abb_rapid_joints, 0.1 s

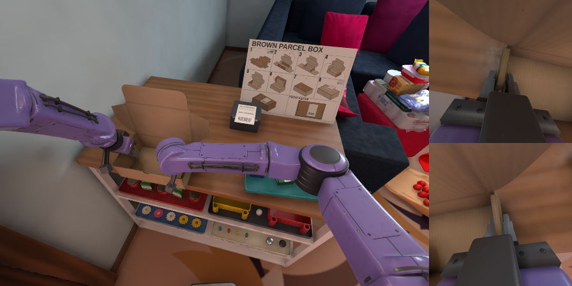R joints 80 5 87 86 -97 -109 134, 538 58 823, 52 -13 -84, -25 -97 -1, 14. L joints 137 8 -2 100 15 -18 -27, 586 282 826, 37 -7 -93, -24 -97 -2, 26. Torso joints 666. Base. Head -2 48. Camera 128 -3 1380, 67 -3 -74, -4 -100 0
T_ROB_R: MoveAbsJ [79.7,4.7,87.3,86.4,-97.2,-109.4,133.6], vmax, fine, tool0;
T_ROB_R: g_MoveTo 13.6;
T_ROB_L: MoveAbsJ [136.9,7.9,-2.3,100.0,14.6,-18.4,-26.7], vmax, fine, tool0;
T_ROB_L: g_MoveTo 26.4;
Set_torso [665.7];
Set_base [0.0,0.0,0.0];
Set_head [-2.5,48.2];

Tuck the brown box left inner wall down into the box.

T_ROB_R: MoveAbsJ [79.5,4.9,86.8,86.7,-98.5,-108.9,133.6], vmax, fine, tool0;
T_ROB_R: g_MoveTo 10.9;
T_ROB_L: MoveAbsJ [137.6,19.0,2.3,104.9,8.8,-2.2,-37.6], vmax, fine, tool0;
T_ROB_L: g_MoveTo 20.5;
Set_base [0.1,0.0,0.0];
Set_head [-2.6,48.1];
